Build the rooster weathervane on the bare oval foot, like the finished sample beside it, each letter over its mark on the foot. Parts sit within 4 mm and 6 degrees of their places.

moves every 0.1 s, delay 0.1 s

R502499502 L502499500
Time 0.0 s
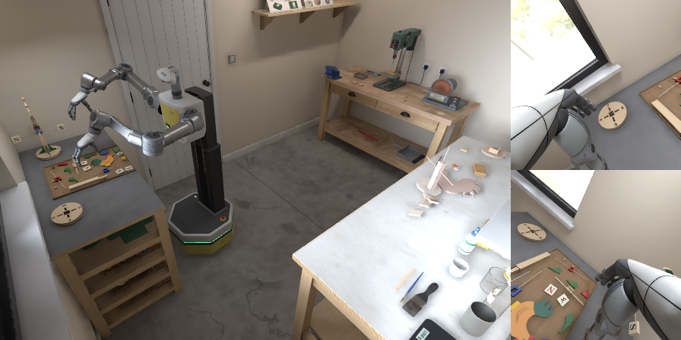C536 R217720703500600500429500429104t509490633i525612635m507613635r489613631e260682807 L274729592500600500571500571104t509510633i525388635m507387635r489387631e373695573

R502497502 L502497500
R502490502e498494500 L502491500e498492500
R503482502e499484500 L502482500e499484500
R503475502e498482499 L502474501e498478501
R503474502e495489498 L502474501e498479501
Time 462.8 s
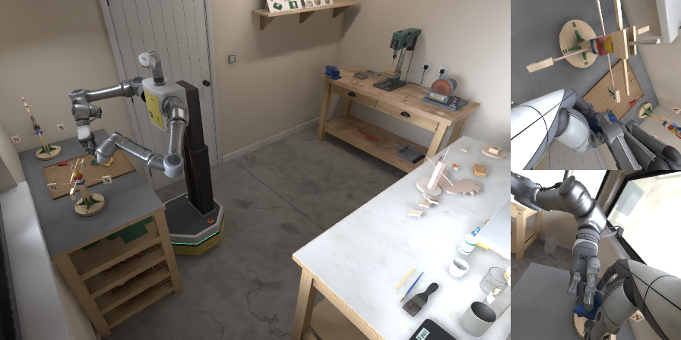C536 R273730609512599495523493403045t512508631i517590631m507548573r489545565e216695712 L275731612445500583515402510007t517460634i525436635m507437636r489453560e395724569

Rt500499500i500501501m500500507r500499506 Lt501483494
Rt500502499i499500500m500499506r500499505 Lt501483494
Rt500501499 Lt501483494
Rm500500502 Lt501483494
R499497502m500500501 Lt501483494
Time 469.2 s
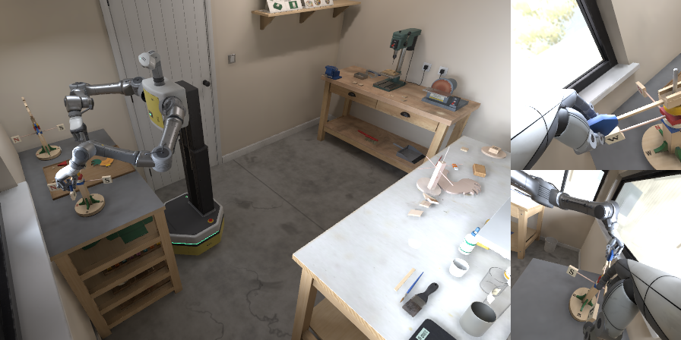C536 R259722620512599495523493403042t512511630i516590631m507547580r489544571e212688728 L272737538491599511591504542007t517460635i525437635m507438635r489453560e384711564

L497502500509510503500t500483494
L496503500510510503500t500483494
L496503501509510503500t500483494
L497502501509510503500t500483494
L498501502506507502500t500483494
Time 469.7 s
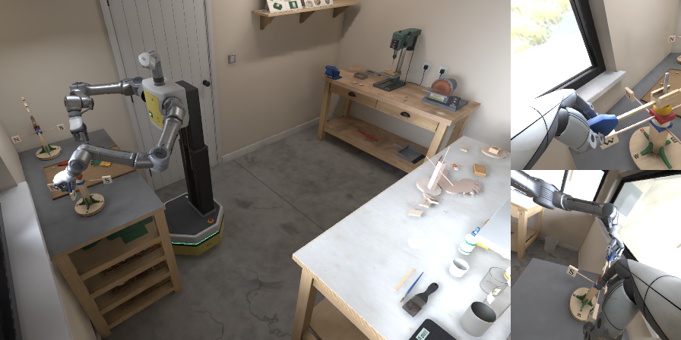C536 R259722620512599495523493403042t512511630i516590631m507547580r489544571e212688728 L270739538489594531597503524007t517460635i525437635m507438635r489453560e379712564

Lt500483494
Lt500483494
Lt500483494
Lt500483494
Lt500483494
L499499502t500483494
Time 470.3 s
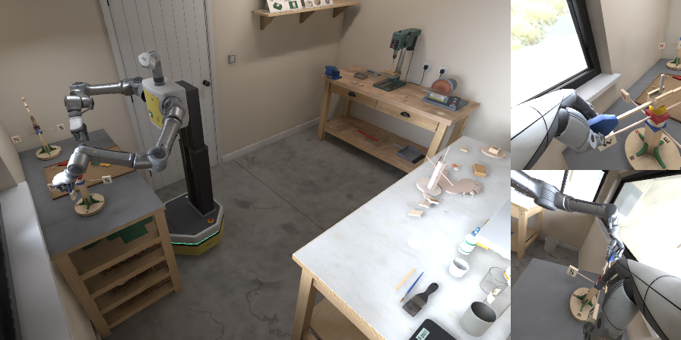C536 R259722620512599495523493403042t512511630i516590631m507547580r489544571e212688728 L270739538490594532597503523007t517460635i525437635m507438635r489453560e378712564

L498499505501501500500t500483494
L497498509501502499500t500483494
L496498512501502499500t500483494
L495499513501502499500t500483494
L496499511501502500500t500483494
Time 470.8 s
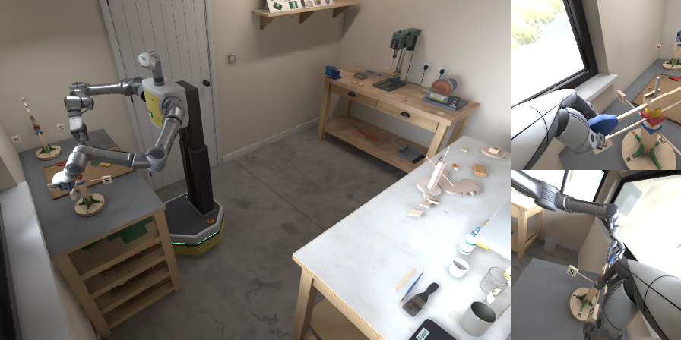C536 R259722620512599495523493403042t512511630i516590631m507547580r489544571e212688728 L268739543492594534598501520007t517460635i525437635m507438635r489453560e376712564

L497499508501502500500t500483494
L499499506t500483494
L499499505500501500500t500483494i500507498
Lt500483494
Lt500483494i499506498
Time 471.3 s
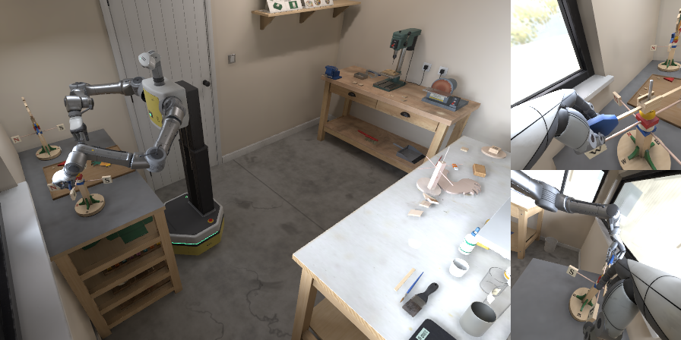C536 R259722620512599495523493403042t512511630i516590631m507547580r489544571e212688728 L267739544492593535598501518007t517460635i526437635m507438635r489453560e375712565

Lt500483494
Lt500483494
Lt500483494
Lt500483494
L501498502t500483494
Lt500484494
Lt500484494
L501499502t500483494
Lt500483494
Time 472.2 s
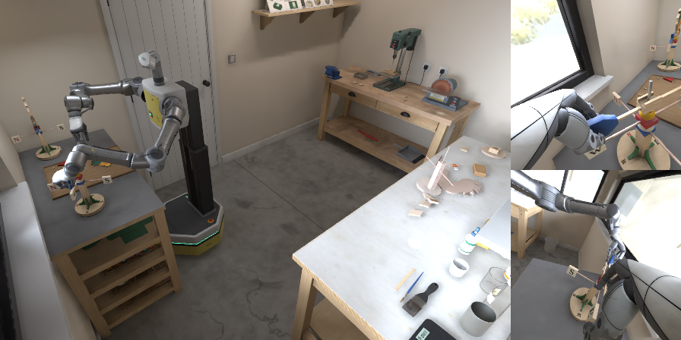C536 R259722620512599495523493403042t512511630i516590631m507547580r489544571e212688728 L267739545492593535598501518007t517461634i526437635m507438635r489453560e375712565

Lt500483494
Rt500499501i501502501m500500502 Lt500483495
Rt499494503i503508504m499502517 Lt500483495
Rt498488504i505514505m499515539 Lt500483494
Rt497484502i507517502m499547549 Lt500483494
Rt498487500i506509500m501560535 Lt500483494
Rt499492499i504506499m501542513 Lt500483494
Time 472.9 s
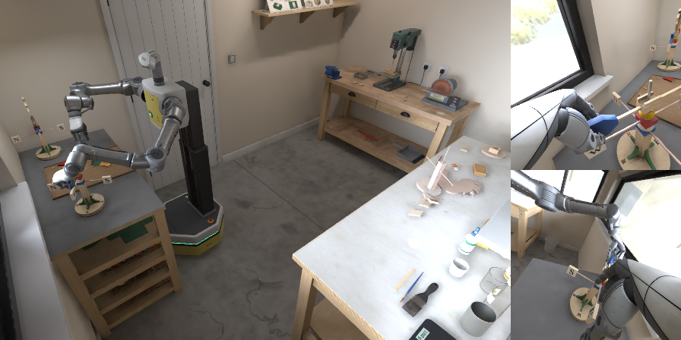C536 R259722620512599495523493403096t509492633i524609636m506599636r489544571e212688728 L267739545492593535598501518007t517461635i526437635m507438635r489453560e375712565

Rm501523501 Lt500483494
Rt500498500 Lt500483494
Lt500483494
Lt500485495m499510496
Rm500501500 Lt500493498i500503499m499504498
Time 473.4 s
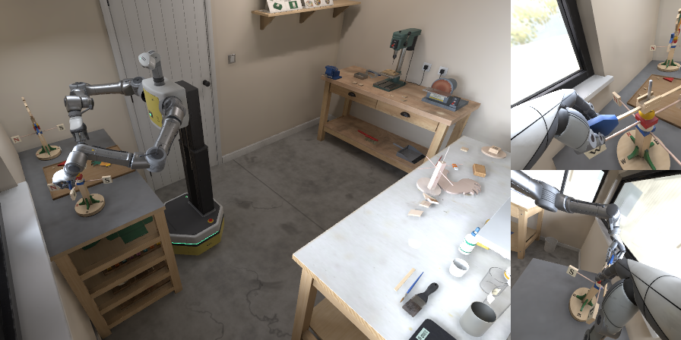C536 R259722620512599495523493403104t509490633i525612635m507612635r489544571e212688728 L267739545492593535598501518007t517461635i526437635m507438635r489453560e375712565

Lt500501500i500499500m500500499
Lm500499500
Li500499500
Lt500500499i500499500m500499500
Lt500501500i500498500m500498500
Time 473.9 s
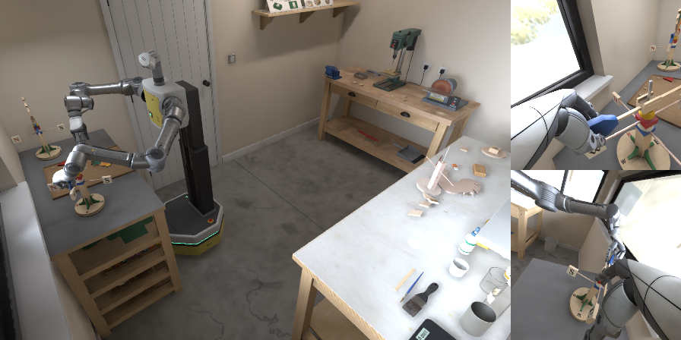C536 R259722620512599495523493403104t509490633i525612635m507613635r489544571e212688728 L267739545492593535598501518011t516463635i526435635m507436635r489453560e375712565

Lt499506500i500495500m500494500r500501502
Lt499506500i500495500r500502505
Li500497500m500497500r500501506
Lt500501500r500501506
Li500501500r500501505
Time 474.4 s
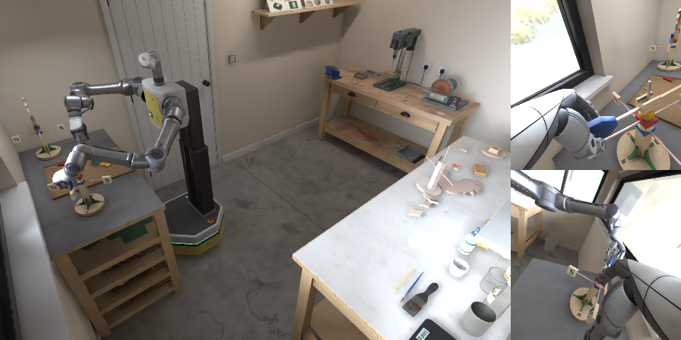C536 R259722620512599495523493403104t509490633i525612635m507613635r489544571e212688728 L267739545492593535598501518022t515469635i526430635m507431635r489455566e375712565

Rt500503501m500499500 Lr500502504
R494504506500501500500t501507501i500496501m500496500 L502496495t499503499i500497500m500496500r500501503
R484511512501503500500t501510501i500493501m500492500 L504491486t500500499i499500500m499500500
R473518518502506500500t502510500i500490500m500490500 L504486479t500501500i500499500m500499500r500500501
R466523522503508501500t502509500i501490500m500490500 L503483476500501500500m500501500
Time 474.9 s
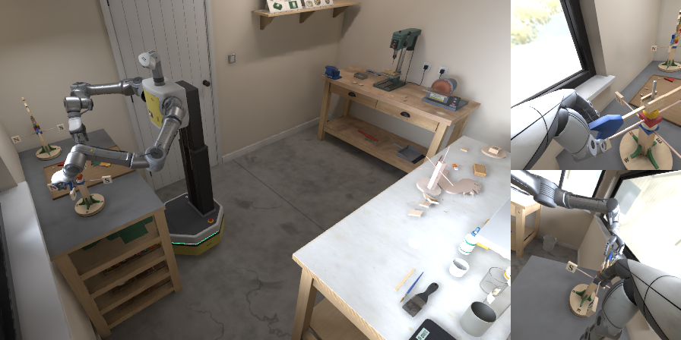C536 R253726624512599496519494402088t510500634i525604636m506605635r489544571e211690733 L269736539492593535598501518023t515469634i525430635m507429635r489456571e374710564

R461527525504511501500t502509500i501491499m500490500 L498475491500504499500
R460528526505513501500t502510500i500491500m500489500 L489465513499507500500
R461527526505514501500t502510500i500490500m500489500 L480464534499510500500
R462526526504515501500t500499500i500499500m501500500 L475470545500512500500e473486503
R462526525504516502500t500504500i500497500m500498500r500500499 L472479550501514501500
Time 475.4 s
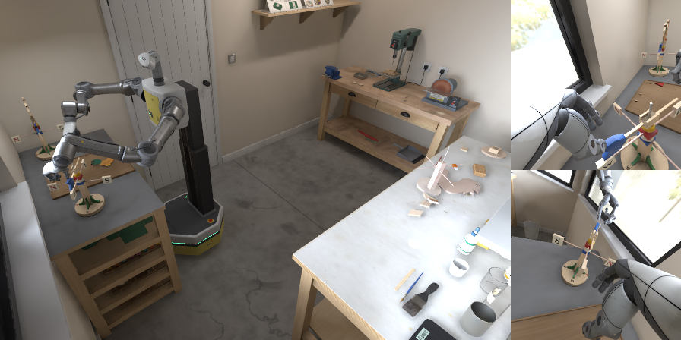C536 R230742638511599502492503400064t512511634i526591636m507592635r489544571e210695749 L260720549498593536600501502024t515470634i526429635m507429635r489456571e364702564

R461527525504517502500t500501500m500498500r500500501 L471486551501515502500
R462527524504518502500t501503500i500495500m500495500 L471491550501516502500
R463526524503518502500i500499500m500499500 L471493550501517503500
R463526524502518503500t500505500i500498500m500498500r500500499 L471496550501517503500
R463526524502518503500t500501500i500498500m500498500r500499500e503509514 L471497550502517504500
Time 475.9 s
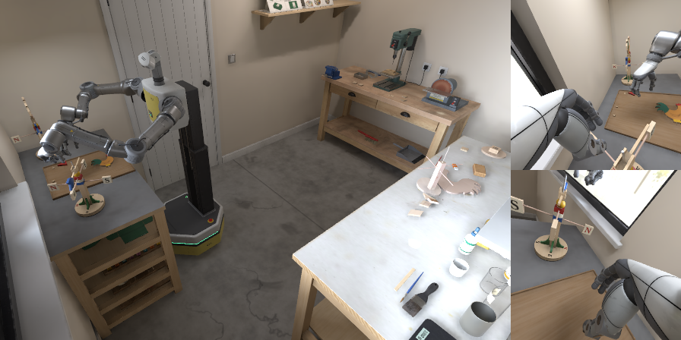C536 R212755650509599504464507407057t513515634i526588636m507588635r489544571e212700761 L246717573504593536597505475024t515470634i526429635m507429635r489456571e347702569

R463526524501518503500t500501500 L471498550502517504500
R464526524501518503500t500499500 L471499550502517505500
R463526524500517504500 L471500549502516505500e461497522
R463526524500517504500 L472502549503515506500
R463527525499516504500 L472503550503515506500
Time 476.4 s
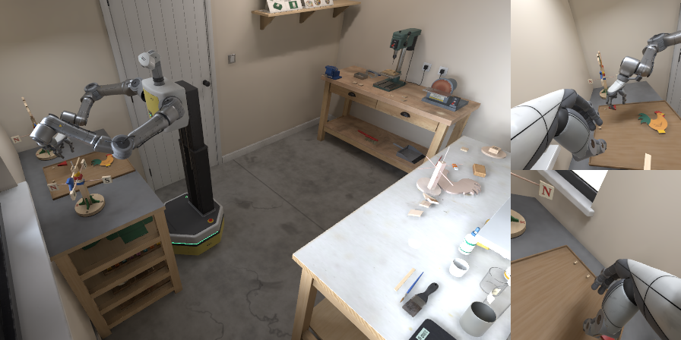C536 R189771664505600503433506426054t513516634i526586636m507586635r489543572e214706769 L229717601508592538582516446024t515470634i526429635m507429635r489456571e328702579

R463527524499515504500 L472505550503514506500
R462526524499513504500 L472508549503512505500
R463526524499511503500 L473514547503510505500
R467523521499509503500 L477517540502508505500
R474518516499506503500 L483518531501505504500
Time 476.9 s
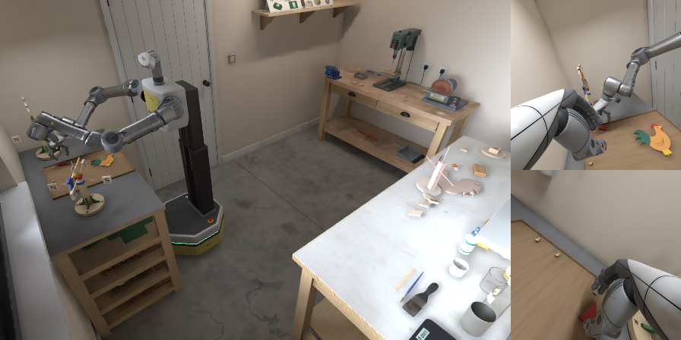C536 R170785676501600501419501441054t513516634i526586636m507586635r489543572e218714774 L214724625508591541568525431024t515470634i526429635m507429635r489456571e311704595

R485511510499504502500e501505499 L492512518501503502500
Re499500497 L499505507
hold
hold
hold
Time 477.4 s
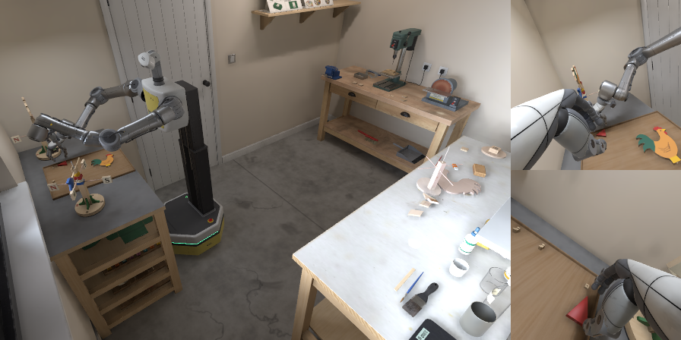C536 R167787677500600500418500443054t513516634i526586636m507586635r489543572e218715774 L212727628508591541567526430024t515470634i526429635m507429635r489456571e308705599

hold
L502499500
R502498499 L503499499
hold
hold
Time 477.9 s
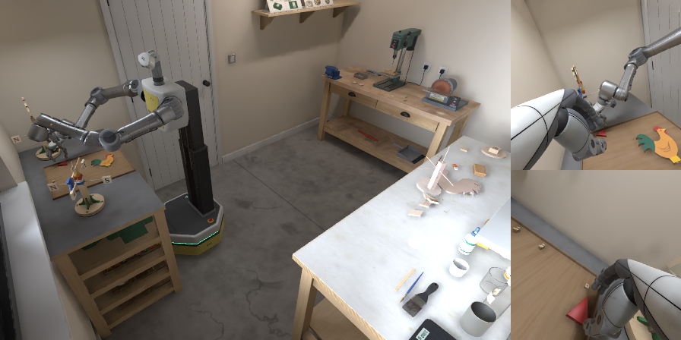C536 R167787677500600500418500443054t513516634i526586636m507586635r489543572e218715774 L212727628508591541567526430024t515470634i526429635m507429635r489456571e308705598

hold
hold
R502509500500499500500
R503519499
R503521500500499500500
R502517500
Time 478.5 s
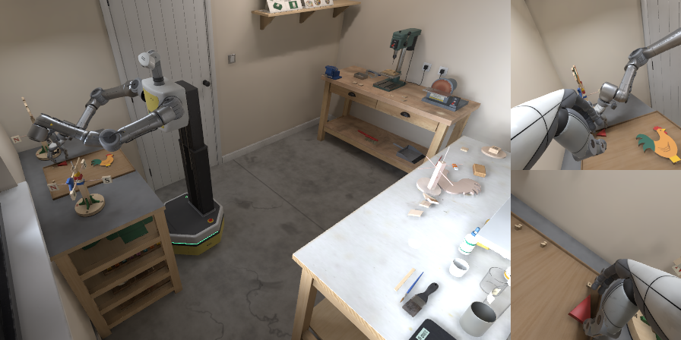C536 R167793677500600500419500442054t513516634i526586636m507586635r489543572e219719773 L212727628508591541567526430024t515470634i526429635m507429635r489456571e308705598

R501512500
R502508500
R502505500
R502504500
hold
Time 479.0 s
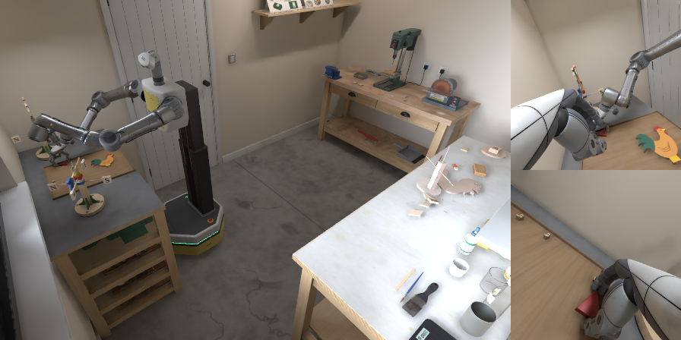C536 R167798677500600500419500441054t513516634i526586636m507586635r489543572e220722772 L213727628508591541567526430024t515470634i526429635m507429635r489456571e308705598

hold
Rt500502500i500498500m500498500
Rt501505500i500495500m500495500
hold
Rt501505500i500494500m500495500
Rt501505500i500494500m500495500
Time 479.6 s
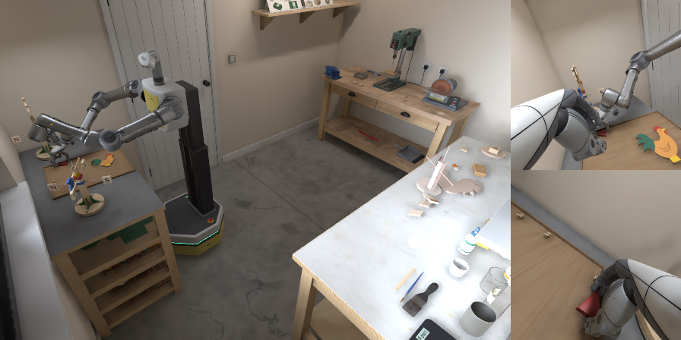C536 R167798677500600500419500441046t513519634i526581636m507581635r489543572e220722772 L213727628508591541567526430024t515470634i526429635m507429635r489456571e308705598

Ri500494500m500495500
Rt500499500i500494500m500495500
Ri500493500m500495500
Ri499493500m500494500
Ri499492499m500494499
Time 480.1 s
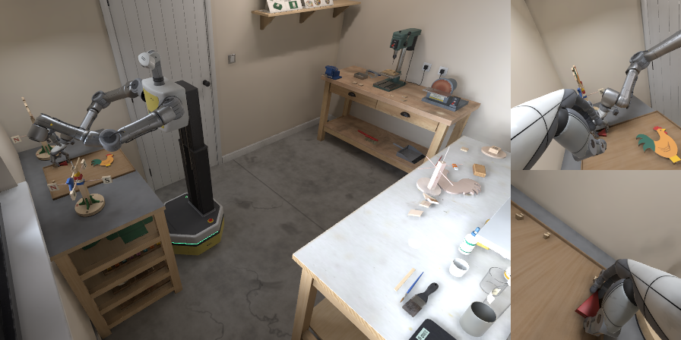C536 R167798677500600500419500442043t513517634i526576636m507575636r489543572e220722772 L212727628508591541567526430024t515470634i526429635m507429635r489456571e308705598

Ri499491499m500494499
Ri500491499m500494499
Rm500494500
Ri499492499m500494500
Ri499492499m500494499
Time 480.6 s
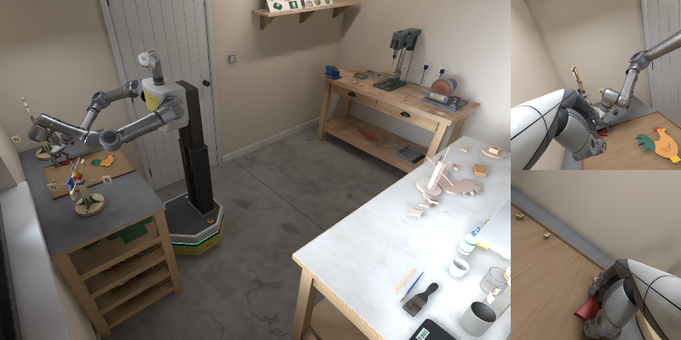C536 R167798677500600500419499442040t512513634i527569636m506569636r489543572e220722772 L213727628508591541567526430024t515470634i526429635m507429635r489456571e308705598

Ri499491499m500493499
Ri499491499m501493499
Ri499490499m501493499
Rt501506500i498490499m500492499
Ri498490498m500492498
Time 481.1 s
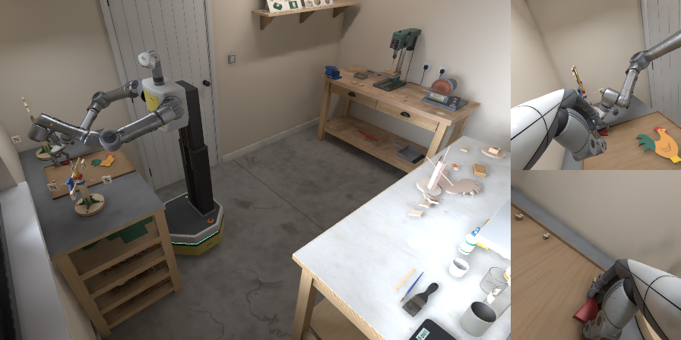C536 R167798677499600499419499442038t512510634i528564638m507565637r489543572e220722772 L213727628508591541567526430024t515470634i526429635m507429635r489456571e308705598

Rt501506500m500491498
Rm500496498
Rt502513499i497491497m499495497r500501499
Rt502518499i497490497m499494497r500500497
Rt502520498i497489496m500492496r500500497
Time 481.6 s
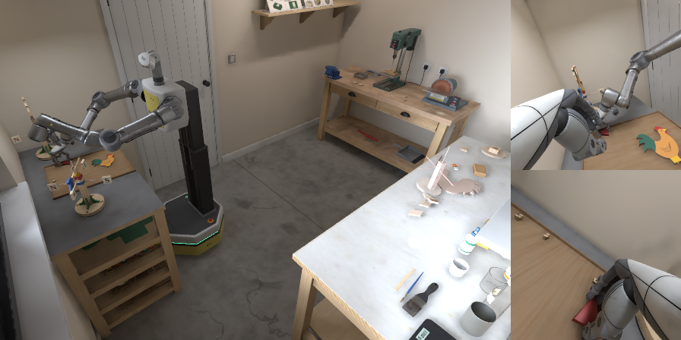C536 R167798677500600500419499442037t512508634i527561637m506562636r489544570e220722772 L213727628508591541567526430024t515470634i526429635m507429635r489456571e308705598

R502498501t502520498r500500497
R502495500t502519498r500500497
R501487500t502519498r500500497
R501480500t502519499r500500497
R502475500t502519499r500501497
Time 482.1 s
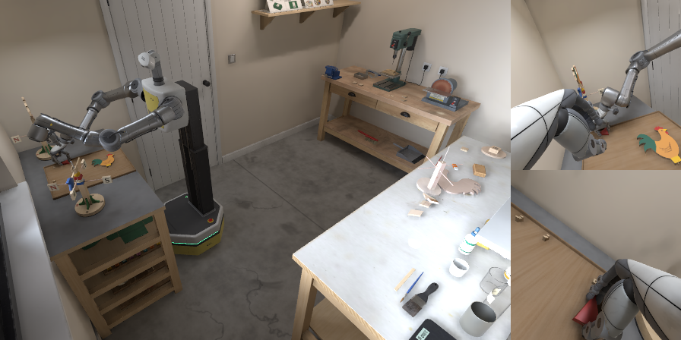C536 R167795677500600500419500442037t512509634i528560637m507562636r489543566e219719773 L212727628508591541567526430024t515470634i526429635m507429635r489456571e308705598

R502475500t502519499r500501497
R501483500t502519499r500501497
R501493500t502519499
Rt502519499r500501498
Rt502519499r500502499
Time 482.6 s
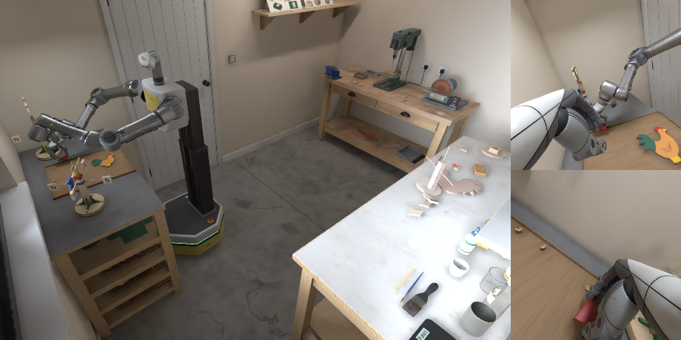C536 R167787677500600500419500441037t512509634i528560637m507562636r489545561e218716774 L213727628508591541567526431024t515470634i526429635m507429635r489456571e308705598

R503497499t502519499
R509490493497501498500t502519499
R515482486494502495500t502519499
R520475480490502491500t502519499
R522472477487503488500t502519499e497491498
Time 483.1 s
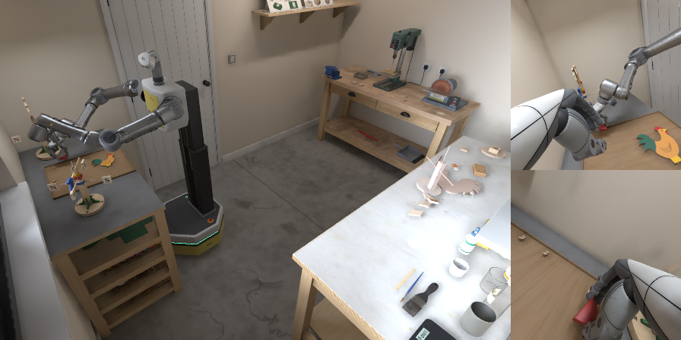C536 R171783673505600494418500443037t512509634i528560637m507562636r489547561e218714775 L212727628508591541567526430024t515470634i526429635m507429635r489456571e308705598

R523470477485504485500t502519499
R523471477484504484500t502519499
R522472478483504483500t502519499
R521474479483504482500t502519499
R521475479483504481500t502519499
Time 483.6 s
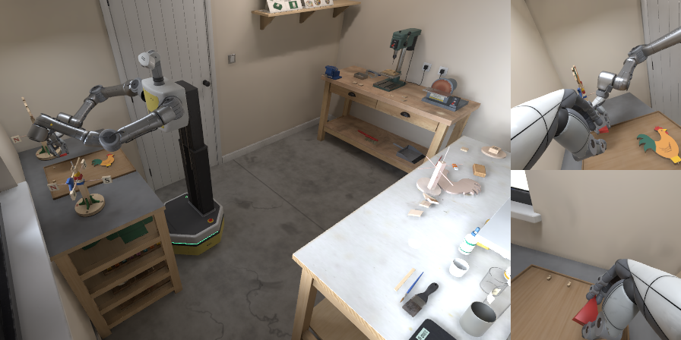C536 R183768660530589465415508448037t512509634i528560637m507562636r489547561e218712776 L213727628508591541567526430024t515470634i526429635m507429635r489456571e308705598

R521475479484504480500t502519499
R521475479485504480500t502519499
R522475478485503480500t502519499
R523476477486503481500t502519499
R524474476487503481500t502519499
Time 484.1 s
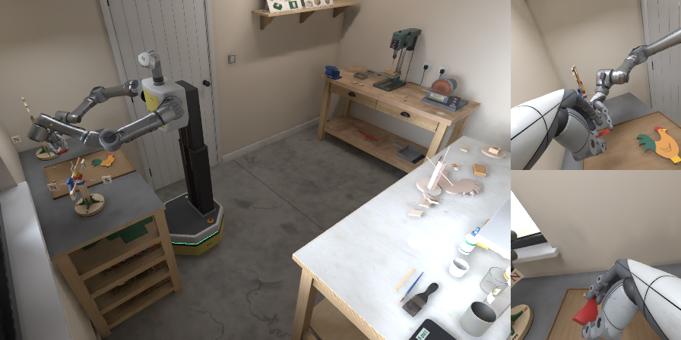C536 R195754647554560441417524449037t512509634i528560637m507562636r489547561e218715775 L212727628508591541567526430024t515470634i526429635m507429635r489456571e308705598

R525473475488503481500t502519499
R525473475489502483500t502519499e499509486
R522476477492501487500t502519499e498506485
R519480482495501491500t502519499
R512487489497501495500t502519499
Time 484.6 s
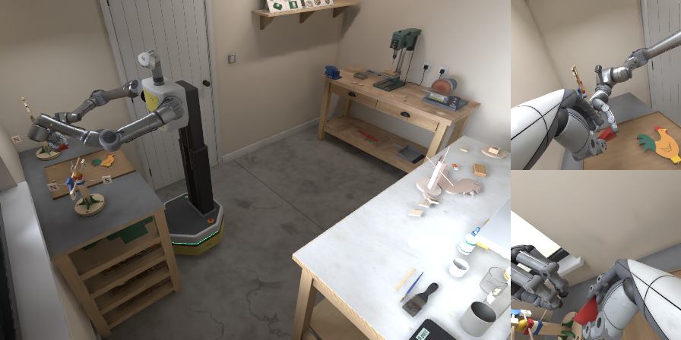C536 R207740634565531430424538447037t512509634i528560637m507562636r489547561e218719769 L213727628508591541567526430024t515470634i526429635m507429635r489456571e308705598

R506494496t502519499
Rt502519499
Rt502519499
Rt502519499 L503500500
Rt502519499 L503505503
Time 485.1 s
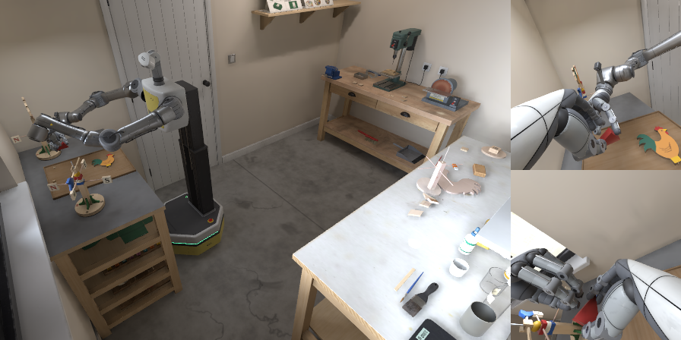C536 R208738632565527429425539446037t512509634i528560637m507562636r489547561e218720769 L212727628508591541567526430024t515470634i526429635m507429635r489456571e308705598

Rt502519499 L502510505501500501500
Rt502519499 L502513507
Rt502519499 L503512507
Rt502519499 L503510506
Rt502519499 L503508504e499501502
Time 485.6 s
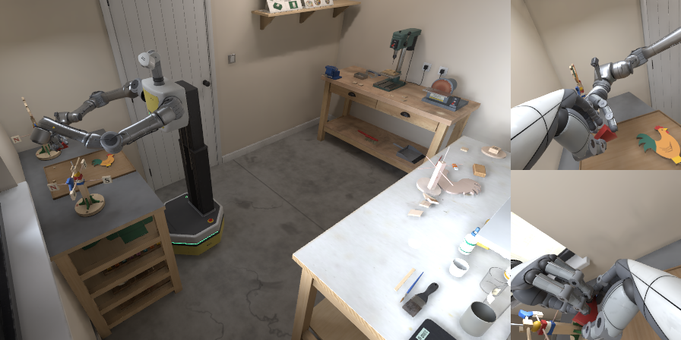C536 R208738632565527429425539446037t512509634i528560637m507562636r489547561e218720769 L213733631508590542567527431024t515470634i526429635m507429635r489456571e309710599

Rt502519499 L503506503
Rt502519499 L503503502
Rt502519499
Rt502519499
Rt502519499 L502499500t500497500i500502500m500502500
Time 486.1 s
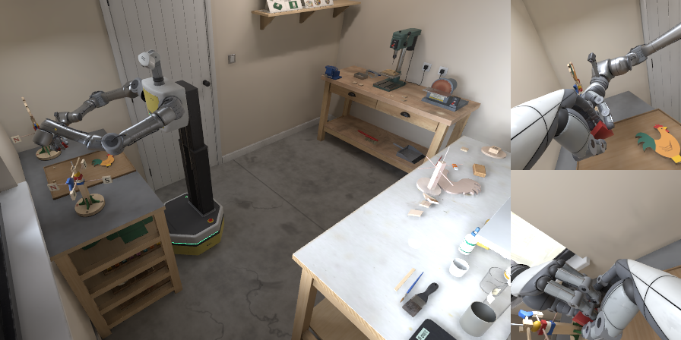C536 R208738632565528429425539446037t512509634i528560637m507562636r489547561e218719769 L213735632508590542567527431024t515470634i526429635m507429635r489456571e310711599

Rt502519499 Lt501494500i500505500m500505500
Rt502519499 Lm500505500
Rt502519499 Lt501495500i500505500m500505500
Rt502519499 Lt501495500i500505500m500505500
Rt502519499 Lt501495500i500505500m500505500
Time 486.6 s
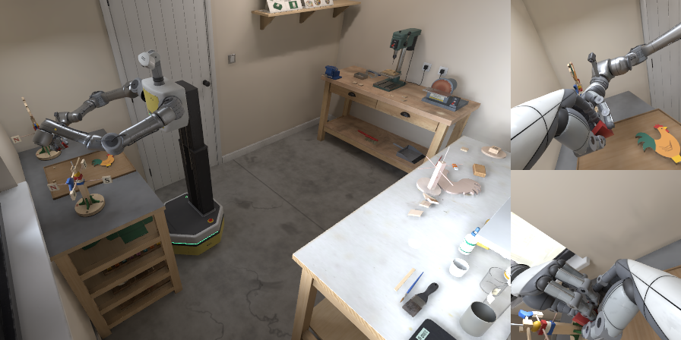C536 R208738632565528429425539446037t512509634i528560637m507562636r489547561e218719769 L213735632508590542567527431011t516463635i526436636m507436635r489456571e310711599

Rt502519499 Lt500500499i500505500m500502500
R502499500t502519499 Lt501495498i499502499m500502499
Rt502519499 Lt501488496i499504498m500505497r500500498
Rt502519499 Lt502481494i498506497m499507496r500500497
Rt502519499 Lt502481494i498508497m499508496r500500497
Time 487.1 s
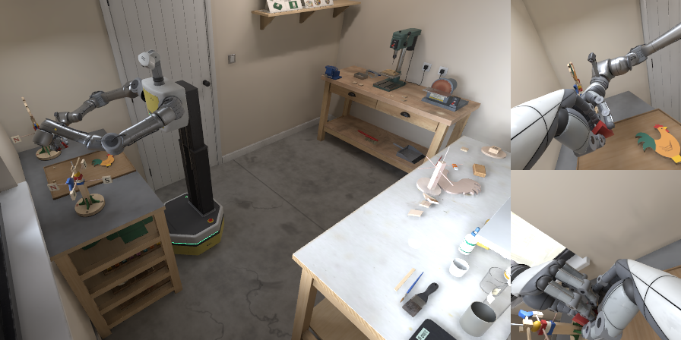C536 R208738632565527429425539446037t512509634i528560637m507562636r489547561e218719769 L213735632508590542567527431007t517462634i526438635m507438635r489456570e310711599

Rt502519499 Lt502482494r500500497
Rt502519499 Lt501483494i499508497r500500497
Rt502519499 Lt501483494r500500497
Rt502519499 Lt501483494r500500497
Rt502519499 Lt501483494r500499497
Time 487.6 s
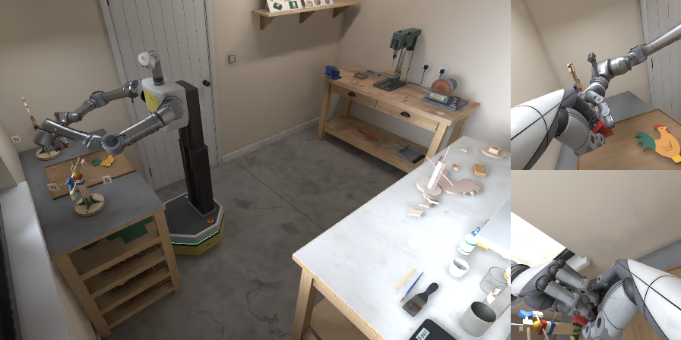C536 R208738632565527429425539446037t512509634i528560637m507562636r489547561e218719769 L213735632508590542567527431007t517461634i526438635m507438635r489456564e310711599

Rt502519499 Lt501483494r500499497
Rt502519499 Lt501483494r500499497
Rt502519499 L503499500t501483494r500499498
Rt502519499 Lt501483494r500499499
Rt502519499 Lt501483494r500498499
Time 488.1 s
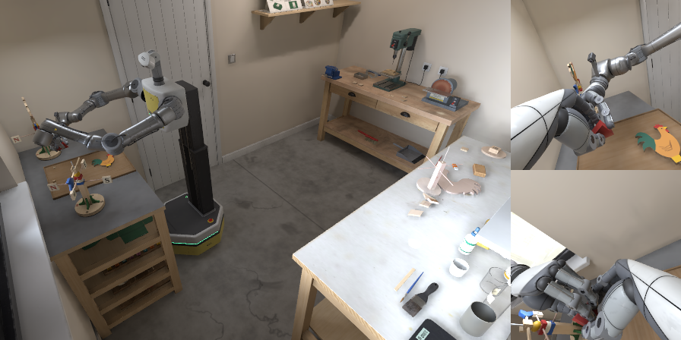C536 R209738632565527429425539446037t512509634i528560637m507562636r489547561e218719769 L213735632508590542567527431007t517461634i526438635m507438635r489453560e310711599

Rt502519499 Lt501483494
Rt502519499 Lt501483494
Rt502517499i497494498m499496498 Lt501483494
Rt501509500i500509500m500511500r500498504 Lt501483494
Rt499500500i501528500m500525500r500497507 Lt501483494
Rt499496500i500529499m500530499r500499506 Lt501483494
Rt499495500i498522499m500524499r500499506 Lt500483494
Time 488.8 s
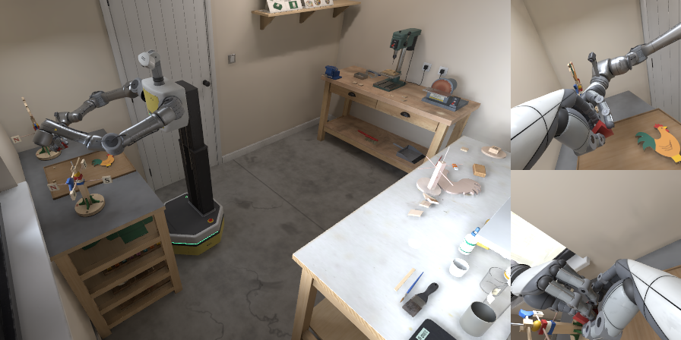C536 R209738632565527429425539446062t511507634i528584637m507585636r489544567e218719769 L213735632508590542567527431007t517461634i526438635m507438635r489453560e310711599

Ri497513498m500512499r500499505 Lt500483494
Rm500504500 Lt500483494
Ri500503499r500500501 Lt500483494
Rt500501500 Lt500483494
Lt500483494
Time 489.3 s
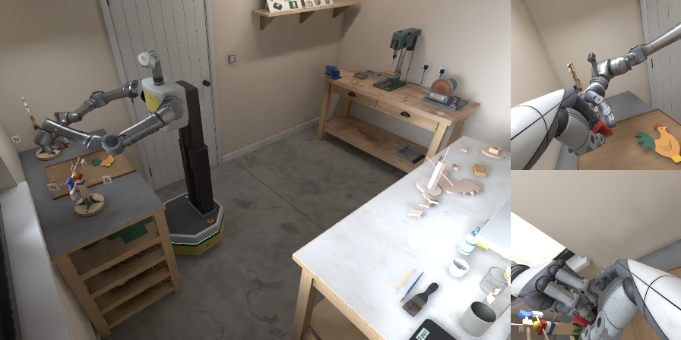C536 R208738632565528429425539446076t511505634i526596635m507597636r489543571e218719769 L213735632508590542567527431007t517461634i526438635m507438635r489453560e310711599

Lt500483494
Lt500483494
Lt500483494
Lt500483494
Lt500483494
R503499500 Lt500483494
Lt500483494
Lt500483494
Lt500483494
Lt500483494
R501498501 L504498499499501500500t499483494
R498496506 L512497496496507503500t499483494
R494493512 L520496493493514506500t499483494
